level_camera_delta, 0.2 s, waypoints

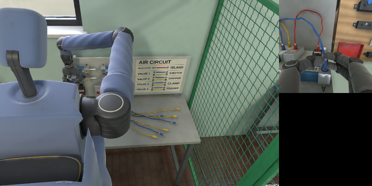R -450 1055 1231, -1 99 11, -99 0 -12, 1, tips 0 -14 159, 15 5 161, -15 14 162. Base. Camera 1289, 3 68 74, 100 -5 0

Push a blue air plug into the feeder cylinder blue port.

R499499507500500500499t500519487i500485490m500482490 B500500500
